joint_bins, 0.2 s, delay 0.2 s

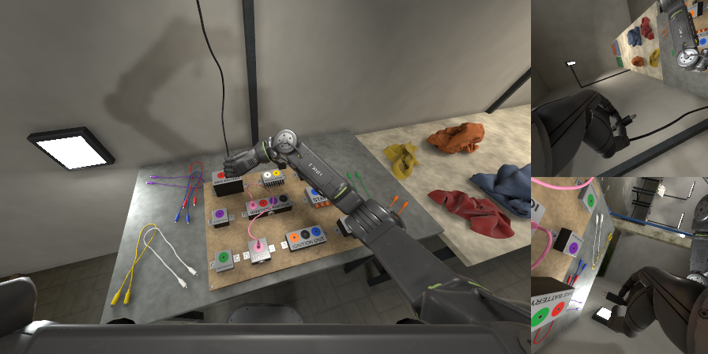R joints 49 12 -48 83 -86 64 54, 523 118 202, 49 73 -48, -83 55 -2, 8, tips 14 25 90, 15 54 92, 5 36 63, -8 34 56, -18 33 50. L joints 119 46 -64 109 89 -67 -37, 483 93 618, 89 1 -45, -1 100 0, 0, tips 15 -30 90, 15 -48 92, 5 -38 53, -8 -36 47, -18 -35 43. Torso joints 819. Base. Head 0 50. Camera 131 1 619, 64 0 -77, 0 -100 0

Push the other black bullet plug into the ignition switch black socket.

128 128 128 128 128 128 128 9 128 132 128 129 124 129 128 128 128 128 128 128 128 128 128 127 129 128 128 128 128 127 0 128 128 128 128 128 128 128 128 128 128 128 128 128 128 128 128 128 128 128 128 128
